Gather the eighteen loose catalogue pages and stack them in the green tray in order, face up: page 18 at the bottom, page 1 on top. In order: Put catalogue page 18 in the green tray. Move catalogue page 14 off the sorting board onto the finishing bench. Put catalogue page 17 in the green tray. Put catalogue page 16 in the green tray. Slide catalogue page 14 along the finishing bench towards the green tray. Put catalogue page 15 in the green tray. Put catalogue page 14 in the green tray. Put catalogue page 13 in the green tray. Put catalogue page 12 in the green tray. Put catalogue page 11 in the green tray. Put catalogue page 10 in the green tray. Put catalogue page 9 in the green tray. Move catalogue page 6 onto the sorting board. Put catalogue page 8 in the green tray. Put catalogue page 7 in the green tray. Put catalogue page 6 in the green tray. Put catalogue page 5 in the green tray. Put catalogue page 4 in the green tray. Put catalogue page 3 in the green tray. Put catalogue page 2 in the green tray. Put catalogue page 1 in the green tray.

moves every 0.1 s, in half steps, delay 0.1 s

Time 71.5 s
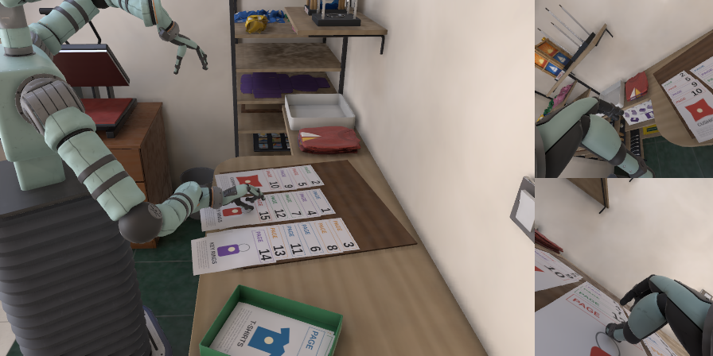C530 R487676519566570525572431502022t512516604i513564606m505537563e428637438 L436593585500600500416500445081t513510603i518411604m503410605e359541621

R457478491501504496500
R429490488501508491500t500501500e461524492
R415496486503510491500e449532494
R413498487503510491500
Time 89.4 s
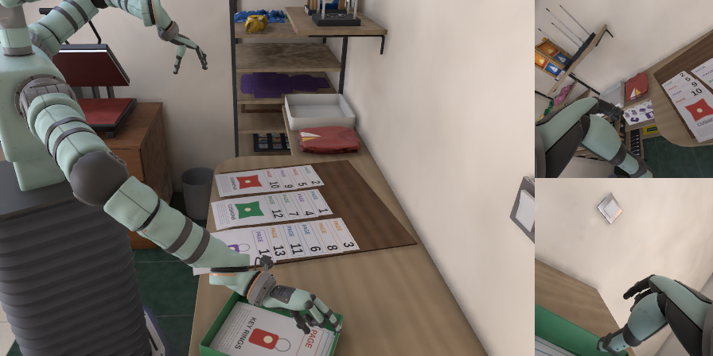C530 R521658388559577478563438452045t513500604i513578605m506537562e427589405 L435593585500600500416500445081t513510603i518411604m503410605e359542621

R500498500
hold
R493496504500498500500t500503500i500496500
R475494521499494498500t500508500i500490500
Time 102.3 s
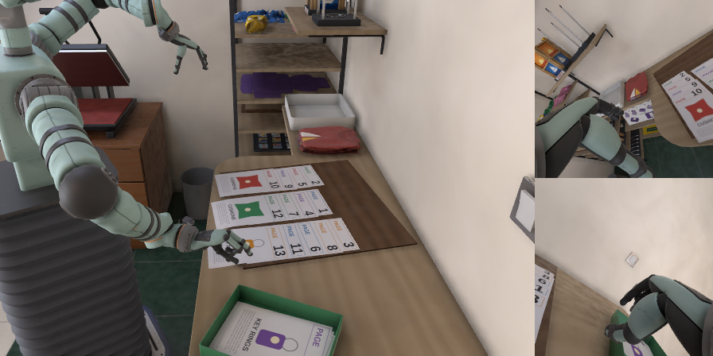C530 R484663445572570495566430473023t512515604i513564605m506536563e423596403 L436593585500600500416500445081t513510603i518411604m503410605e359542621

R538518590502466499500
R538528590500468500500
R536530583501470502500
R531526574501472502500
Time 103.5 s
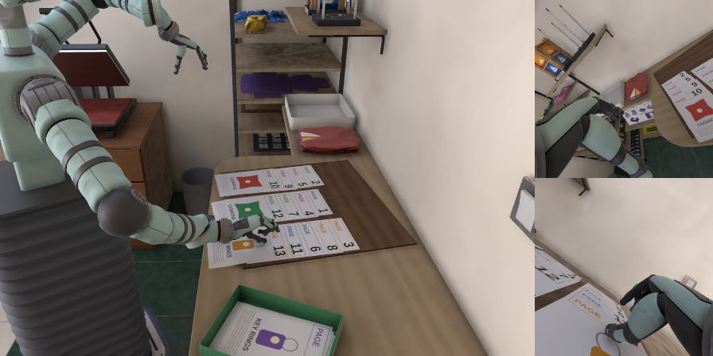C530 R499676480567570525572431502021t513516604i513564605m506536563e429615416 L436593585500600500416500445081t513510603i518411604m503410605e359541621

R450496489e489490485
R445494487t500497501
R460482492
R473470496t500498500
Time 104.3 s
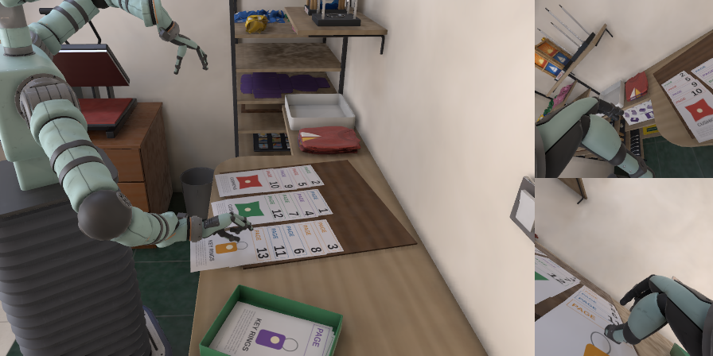C530 R479672476569569523571429499023t513515604i513564605m506536563e423612409 L436593585500600500416500445081t513510603i518411604m503410605e359541621

R414498488503514489500
R415500490503514489500
R413500491503512489500
R417502490503512491500
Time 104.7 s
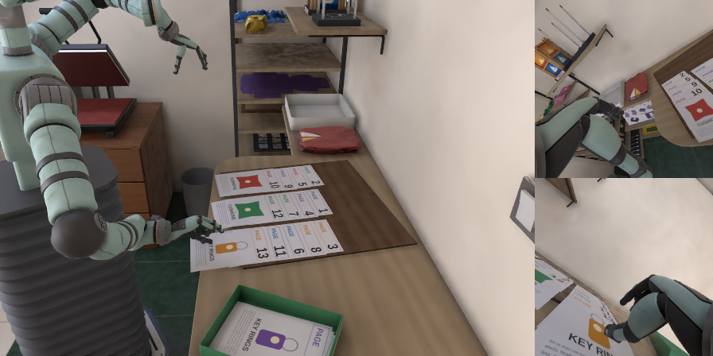C530 R460672473576563517564424491022t513515605i513564605m506536563e410621407 L436593585500600500416500445081t513510603i518411604m503410605e359541621

R429522490502508493500
R446542490e463530510
R477552495
R507550502
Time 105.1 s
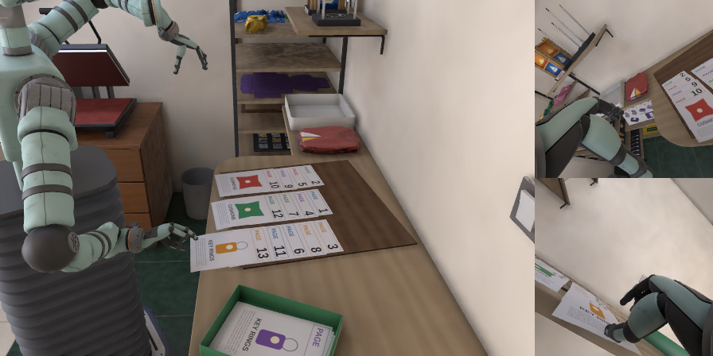C530 R445677470580559513560421486022t513515605i513564605m506536563e397629407 L436593585500600500416500445081t513510603i518411604m503410605e360542621

R533530510
R549508513
R534498508
hold
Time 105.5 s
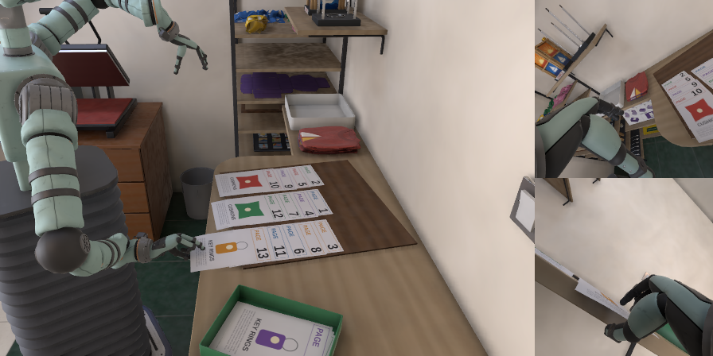C530 R451685472580558513560421486022t513515605i513564605m506536563e400633411 L436593585500600500416500445081t513510603i518411604m503410605e360542621

hold
hold
hold
hold
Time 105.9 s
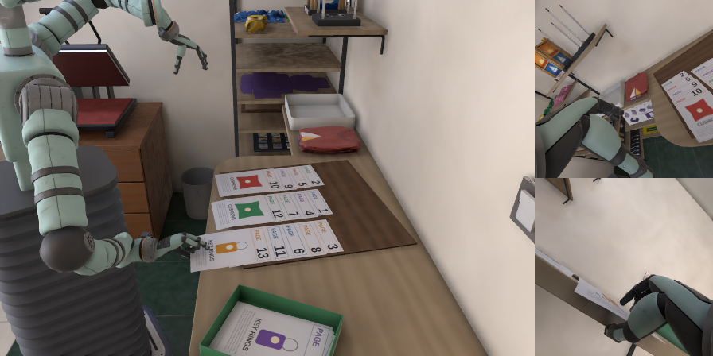C530 R453685472580559513560421486022t513515605i513564605m506536563e401632411 L436593585500600500416500445081t513510603i518411604m503410605e360542621

hold
R498498501
hold
hold
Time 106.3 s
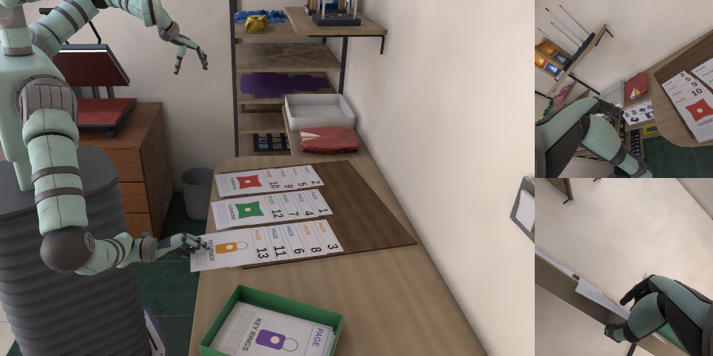C530 R453685472580559513560421486022t513515605i513564605m506536563e401633412 L436593585500600500416500445081t513510603i518411604m503410605e360542621

R497492499t500504500i500497500
R497486497500498500500t500506500i500495500
R497478497i500495500
R495474497t500506500i500494500
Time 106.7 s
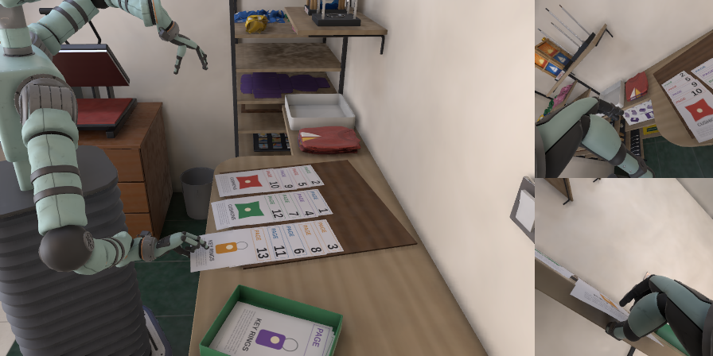C530 R453683472580559514560421487017t513519605i513560606m506536563e402631411 L436593585500600500416500445081t513510603i518411604m503410605e360542621

R494472500t500505500i500494500
R496472499t500505500i500494500
R496476499t500506500i500494500
R496480499t500506500i501494500
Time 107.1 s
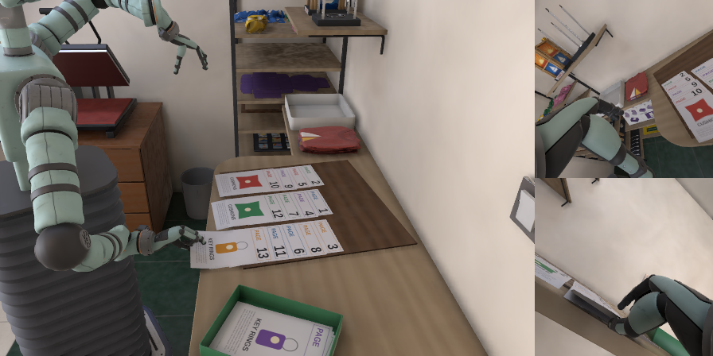C530 R452678471580559514561421487008t513525605i513554606m506536563e402629408 L436593585500600500416500445081t513510603i518411604m503410605e360542621

R496484501t500506500i501494500
R496486499t500506500i501494500
R496488499t499506500i500494500
R496490499t500506499i501494499
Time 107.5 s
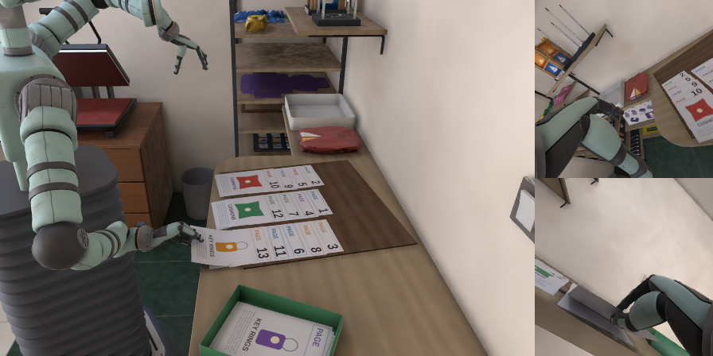C530 R452675471580559514560421487000t513532605i514547606m506536563e401627407 L436593585500600500416500445081t513510603i518411604m503410605e360542621

R496488499t500507499i501494498
R498482501t500507499i501494498
R503466503501500496500t500506499i500497499
R511448503501500491500t500505498i500494498m500500499e514482491
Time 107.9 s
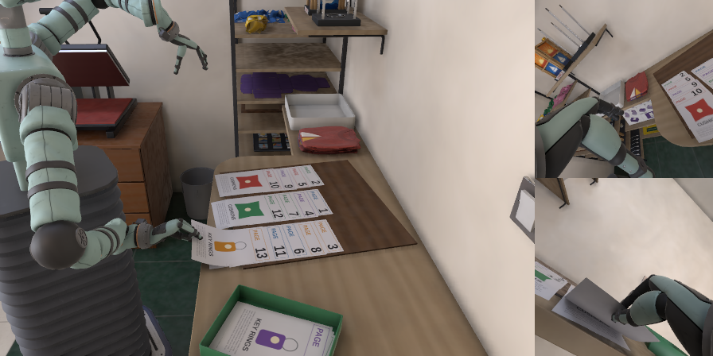C530 R452672471580559514560421487000t513535606i514545606m506536563e401626406 L436593585500600500416500445081t513510603i518411604m503410605e360542621

R522428503502500487500t500505498m500500498e522474491
R534414508503500484500m500500497
R546412510503500484500i501494498
R554416510503500484500m500500498
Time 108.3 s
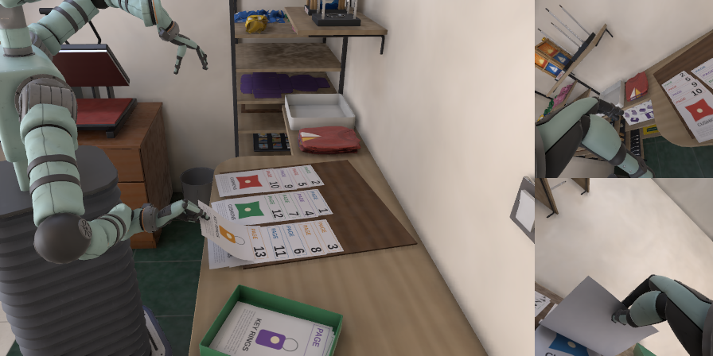C530 R458656473585551515553416485000t513535605i514545606m506537560e405620404 L436593585500600500416500445081t513510603i518411604m503410605e360542621

R560420510502500487500m500500498
R567424505501500489500
R575430492501500491500
R578434476
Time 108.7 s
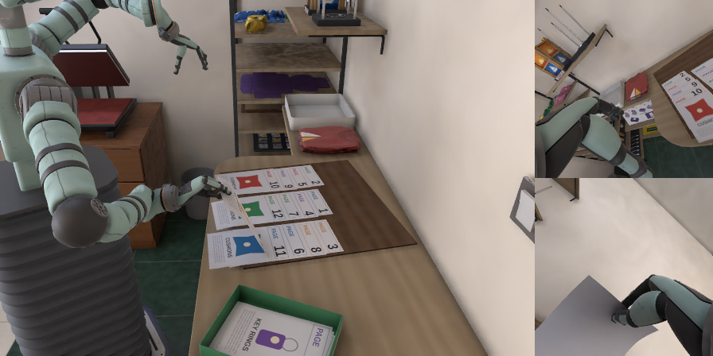C530 R474639474589543516545412484000t513534605i514545606m506537558e415611404 L436593585500600500416500445081t513510603i518411604m503410605e360542621

R568436446501506496500
R555436417499510498500
R543444399500516500500
R536454391499524498500
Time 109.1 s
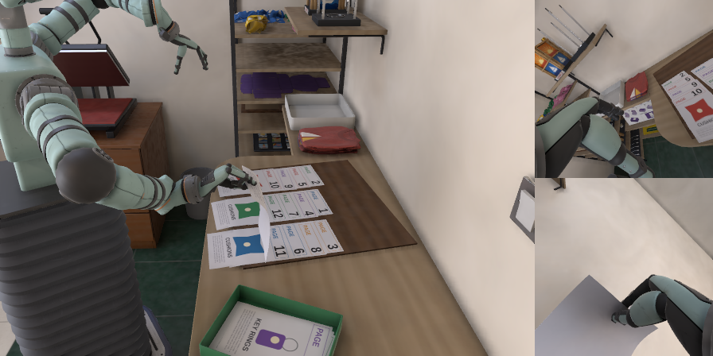C530 R489626460590541512543411482000t513534605i514545606m506537558e423587402 L436593585500600500416500445081t513510603i518411604m503410605e359542621

R534466387499528498500
R536476385500530500500
R534484387501534504500
R532492393502536506500
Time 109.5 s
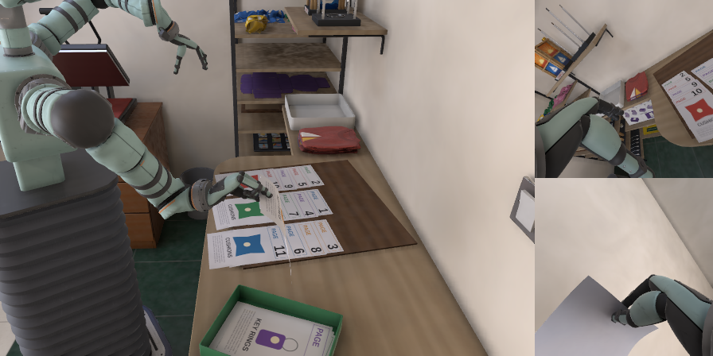C530 R498619432590542491538412472000t513534605i514545606m506537558e425562408 L436593585500600500416500445081t513510603i518411604m503410605e359542621

R530496399501534510500
R529498402502532512500
R529500402501526510500
R531504403503518508500
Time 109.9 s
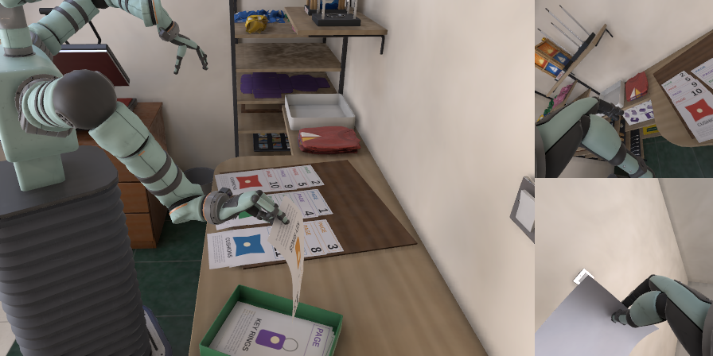C530 R505619412584547474537414464000t513534605i514545606m506537558e426558410 L436593585500600500416500445081t513510603i518411604m503410605e359542621

R530512412
R525518430
R511512458
hold
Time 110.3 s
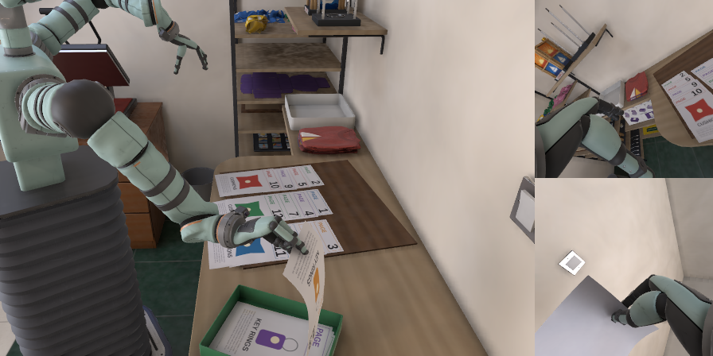C530 R512622395582550470537416461000t513535605i514545606m506537558e425561408 L436593585500600500416500445081t513510603i518411604m503410605e359542621

hold
hold
hold
R497498499
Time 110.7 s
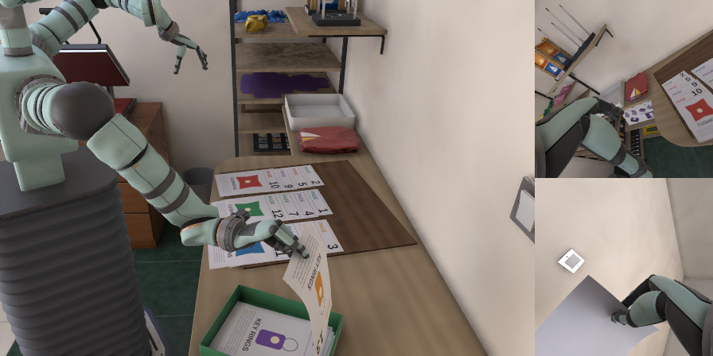C530 R512622395581550470537416461000t513535605i514545606m506537558e425562408 L436593585500600500416500445081t513510603i518411604m503410605e359542621

hold
hold
hold
hold
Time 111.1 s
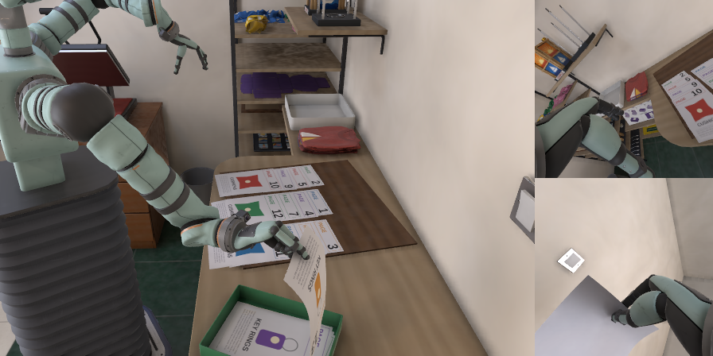C530 R512623394581550470537416461000t513535605i514545606m506537558e425562408 L436593585500600500416500445081t513510603i518411604m503410605e359542621

R489544499
R476590497
R451578510500502500500
R427546528
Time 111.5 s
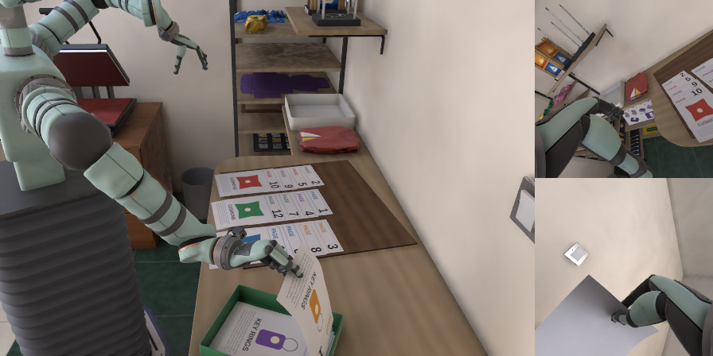C530 R507637395581550469537416461000t513535605i514545606m506537558e423575403 L436593585500600500416500445081t513510603i518411604m503410605e359542621

R416538538
R418542540501502502500
R429556534502504506500
R444568527504502511500e489552491 Le504502499
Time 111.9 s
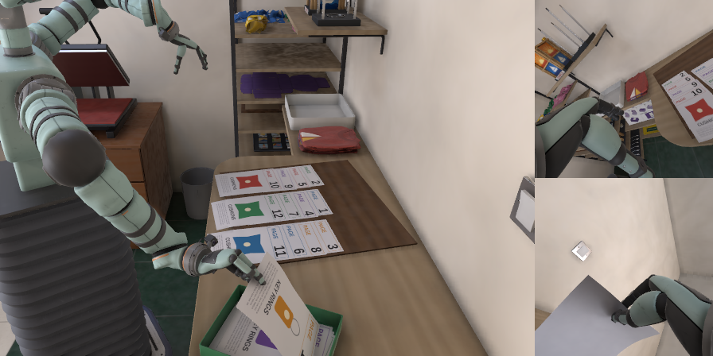C530 R492646402580551468538417460000t513535605i514545606m506537558e421579401 L436593585500600500416500445081t513510603i518411604m503410605e359542621

R465580516509500520500
R484584508511500526500
R493568504509502522500
R497546503508502516500
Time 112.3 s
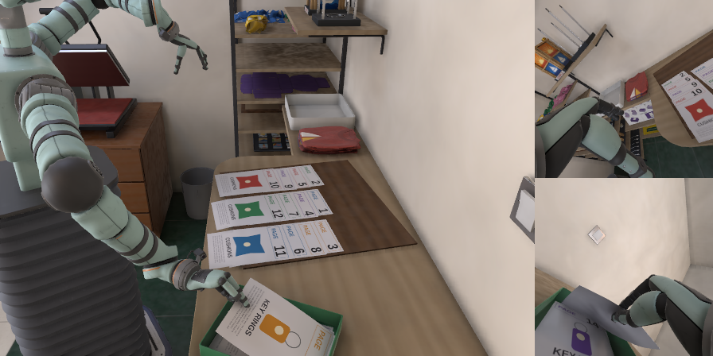C530 R485664405571565471549426455000t513535605i514545606m506537558e418590400 L436593585500600500416500445081t513510603i518411604m503410605e360542621

R497522503503500509500
R496504501501500504500
hold
hold
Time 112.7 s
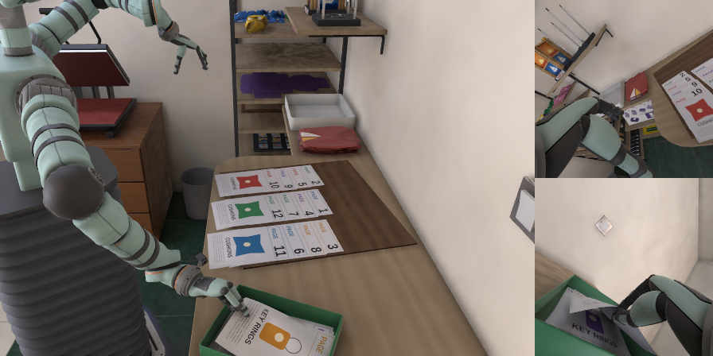C530 R485670406566569472553430453000t513535605i514545606m506537558e418594400 L436593585500600500416500445081t513510603i518411604m503410605e359542621

hold
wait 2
R497494499
hold
hold
